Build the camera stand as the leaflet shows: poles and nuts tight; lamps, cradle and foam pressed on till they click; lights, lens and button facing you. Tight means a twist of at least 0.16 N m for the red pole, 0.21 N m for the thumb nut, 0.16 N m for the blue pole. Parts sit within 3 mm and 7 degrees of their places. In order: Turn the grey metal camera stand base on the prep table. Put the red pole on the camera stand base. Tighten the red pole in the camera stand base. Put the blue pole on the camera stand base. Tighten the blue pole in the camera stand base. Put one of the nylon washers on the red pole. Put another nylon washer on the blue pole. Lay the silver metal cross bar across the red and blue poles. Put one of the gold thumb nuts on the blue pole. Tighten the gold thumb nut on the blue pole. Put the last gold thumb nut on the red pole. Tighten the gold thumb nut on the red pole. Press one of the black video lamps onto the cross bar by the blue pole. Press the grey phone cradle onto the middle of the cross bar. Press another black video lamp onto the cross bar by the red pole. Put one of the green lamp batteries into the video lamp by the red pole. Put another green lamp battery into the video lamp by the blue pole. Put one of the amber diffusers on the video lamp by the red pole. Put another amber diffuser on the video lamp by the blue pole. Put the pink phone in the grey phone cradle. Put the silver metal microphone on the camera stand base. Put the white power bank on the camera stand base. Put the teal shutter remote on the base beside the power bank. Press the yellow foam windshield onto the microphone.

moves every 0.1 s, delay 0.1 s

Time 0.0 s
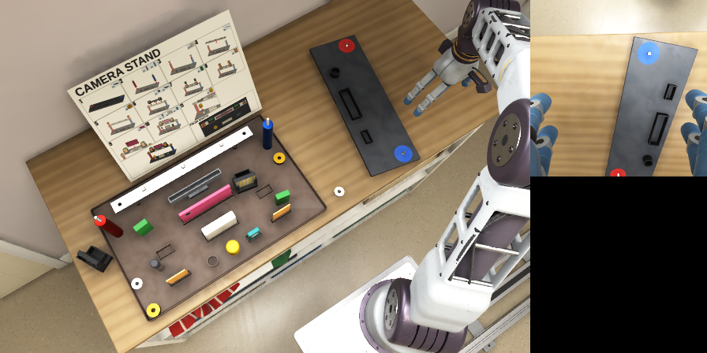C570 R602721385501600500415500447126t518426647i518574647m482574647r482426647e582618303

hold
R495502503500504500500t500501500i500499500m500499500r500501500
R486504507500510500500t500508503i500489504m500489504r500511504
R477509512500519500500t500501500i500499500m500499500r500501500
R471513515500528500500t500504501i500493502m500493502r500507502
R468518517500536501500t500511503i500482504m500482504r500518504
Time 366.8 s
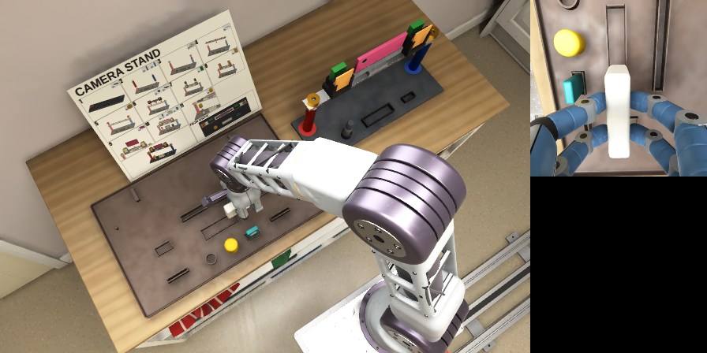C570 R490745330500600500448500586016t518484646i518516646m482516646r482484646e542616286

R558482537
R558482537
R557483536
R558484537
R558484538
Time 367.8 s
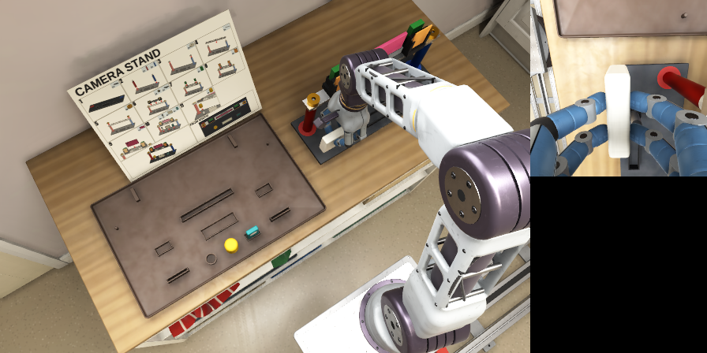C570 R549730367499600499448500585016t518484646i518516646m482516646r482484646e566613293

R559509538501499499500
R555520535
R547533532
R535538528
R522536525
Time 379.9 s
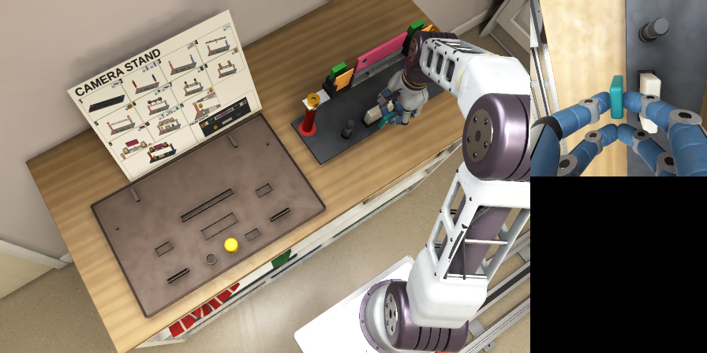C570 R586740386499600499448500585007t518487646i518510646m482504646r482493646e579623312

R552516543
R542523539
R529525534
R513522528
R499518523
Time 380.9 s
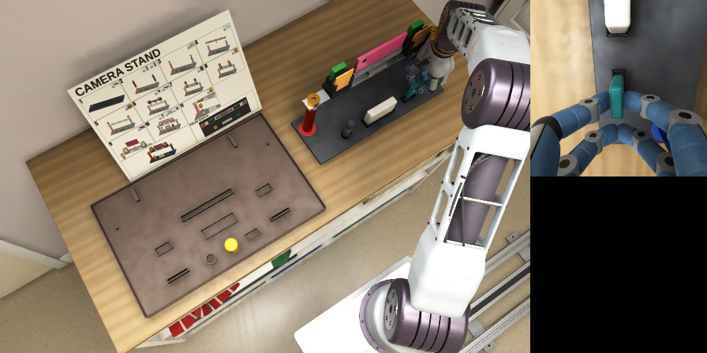C570 R606753411500600500447500585007t518487646i518510646m482504646r482493646e589640333

R500500501499499500500
R500502503498498500500
R500504503497498500500
R500504502
R500505500
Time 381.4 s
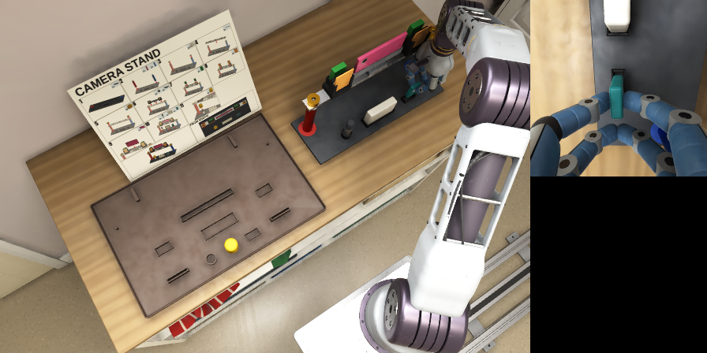C570 R606754412500600497446503584007t518487646i518510646m482504646r482493646e589642335

R500505500
R500506500
R500505500
R500505500
R500505500
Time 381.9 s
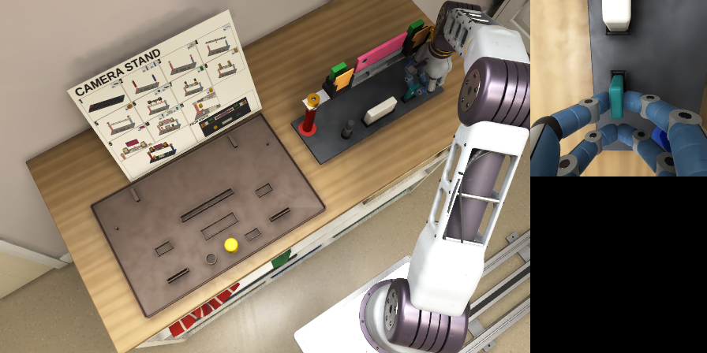C570 R606757412500600497446503584007t518487646i518510646m482504646r482493646e589644336

R500506500
R500505500
R500504500
hold
hold
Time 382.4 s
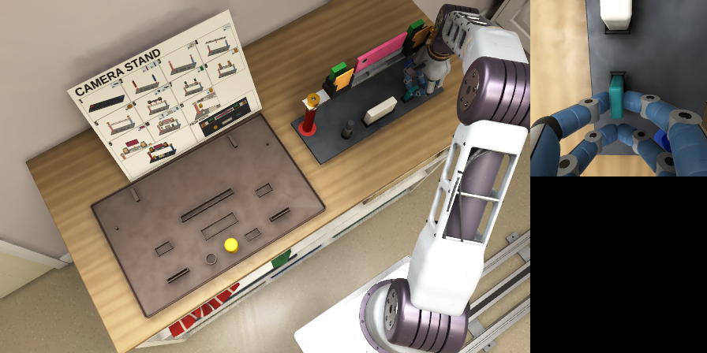C570 R606759412500600497446503584007t518487646i518510646m482504646r482493646e589644337

hold
Rt500505498i500493497m500492497r500507497
Rt500501500i500499500m500499500r500501500
Rt500499500i500501500m500501500r500499500
hold
Rt500499499i500501499m500501499r500499499
Rt500499500i500501500
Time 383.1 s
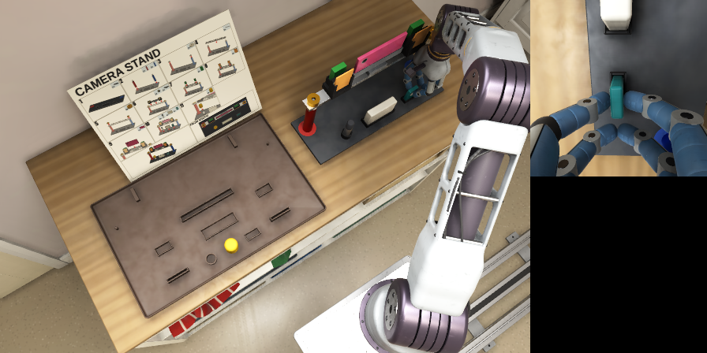C570 R606759412500600497446503584011t518486646i518512646m482506647r482491646e589644337

Rt500495500i500505500m500505500r500495500
Rt500493500i500507500m500510500r500491500
Rt500495500i500505500m500512500
Rt500498500
Rt500501500
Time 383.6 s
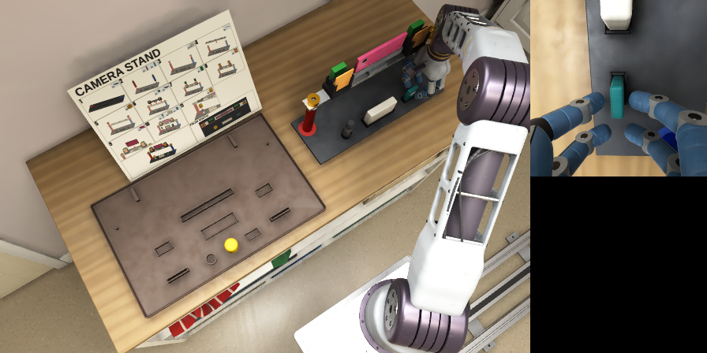C570 R606759412500600497446503584023t518479646i518518646m482517646r482483646e589645337

Rt500502500
hold
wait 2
R500491500501500501500t500495500i500505500m500505500r500495500
R501482498502500502500r500494500
R505478491
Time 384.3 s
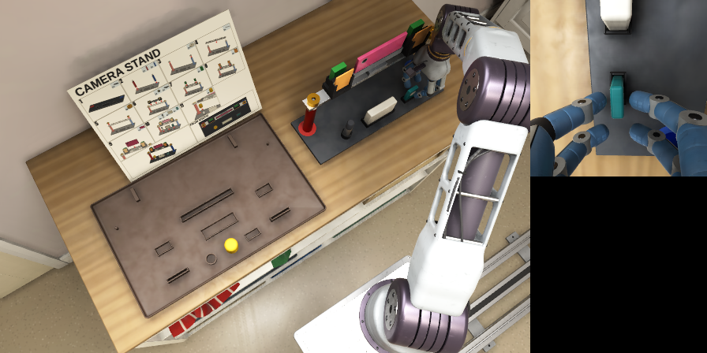C570 R606757412499600498446502584025t518479646i518520646m482521646r482480646e589642335

R506481484501500500500
R497482475
R483482469i500501500
R466483463
R454485460
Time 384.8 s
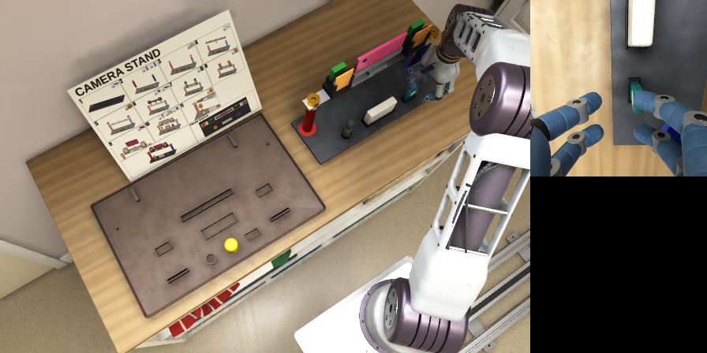C570 R603747401499600499446500584031t518476646i518523646m482523646r482476646e585630323

R446487457
R444490456
R443491456
R444493456
R444495456
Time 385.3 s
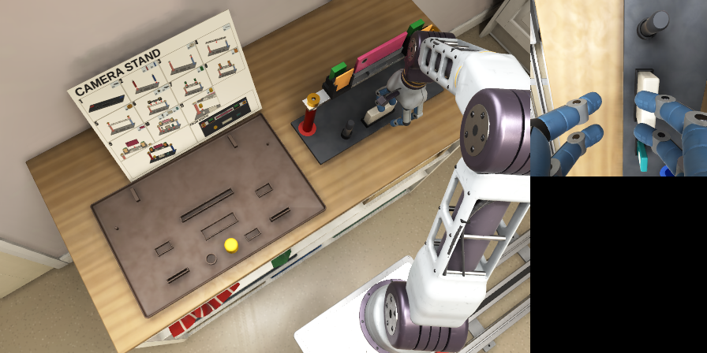C570 R575741379499600500446500584031t518476646i518524646m482523646r482476646e572618304

R443498455
R443500455500501500500
R443502456
R443504456
R443505456
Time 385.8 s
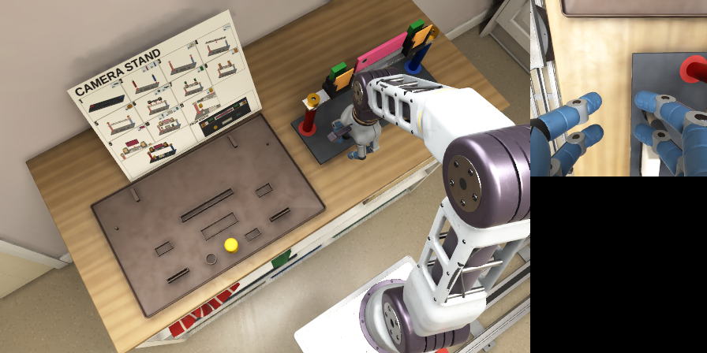C570 R546741356500600500446500584031t518476646i518524646m482523646r482476646e563612289

R443505455
R442505456
R442506456
R443507456
R443507456
